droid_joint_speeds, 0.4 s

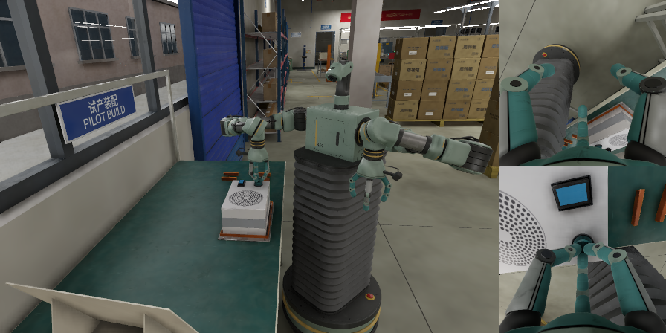R joints 85 38 -76 125 -132 126 38, 394 -149 983, 0 0 -100, -100 -8 0, 6, tips 0 -11 146, 9 5 146, -10 5 146. L joints 101 75 -80 132 -120 128 40, 325 347 1044, 0 -1 -100, 89 46 0, 93, tips 0 55 146, 47 -27 146, -47 -27 146. Torso joints 361. Base. Camera 1214 843 1545, -57 -73 -36, -78 62 -3

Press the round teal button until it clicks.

[0.05, 0.00, 0.03, 0.03, 0.04, 0.04, 0.01, 0.58, 0.000, -0.067, -0.002, 0.062, 0.037, -0.002, -0.060, 0.035, -0.004, 0.00, 0.01, 0.00, 0.01, 0.00, 0.00, 0.00, 0.34, 0.000, 0.000, 0.000, 0.000, 0.000, 0.000, 0.000, 0.000, 0.000, 0.000, 0.000, 0.000, 0.000]
